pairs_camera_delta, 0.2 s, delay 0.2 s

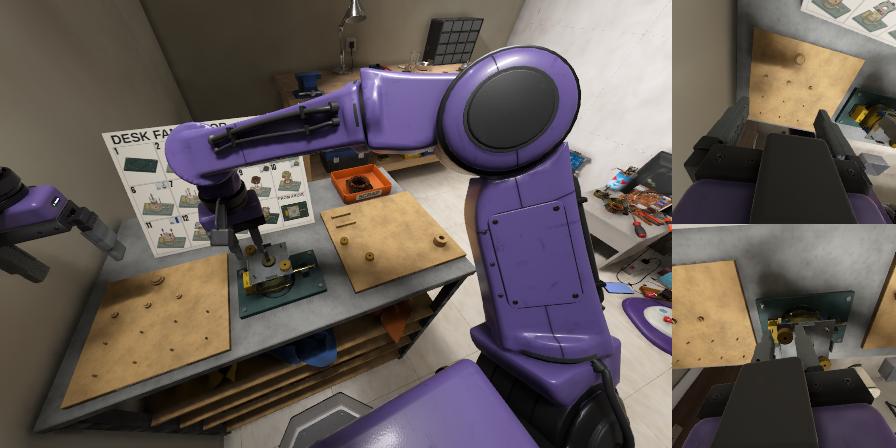R -179 50 461, 0 69 72, 90 -31 30, 31. L -415 59 360, 0 70 72, 92 -28 27, 94. Base. Head -23 46. Camera 478, 0 -70 -72

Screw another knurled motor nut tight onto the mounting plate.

R: position x=+0 y=+0 z=+1 rotation rx=+0.0 ry=-45.5 rz=-47.1 | L: position x=+0 y=+0 z=+0 | base forward=+0 left=+0 turn_left=+0.0
